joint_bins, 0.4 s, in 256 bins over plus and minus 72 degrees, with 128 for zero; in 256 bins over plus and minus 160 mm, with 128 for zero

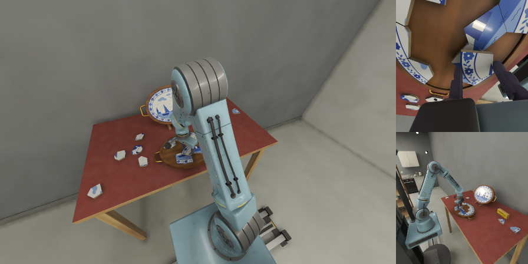R joints -15 25 -12 122 -2 40 44, 473 37 61, 0 -1 -100, -84 -54 0, 52. Torso joints 474. Base. Camera 15 152 626, 66 -29 -69, -40 -92 0

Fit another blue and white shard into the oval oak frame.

124 136 147 113 113 135 91 174 128 128 128 128
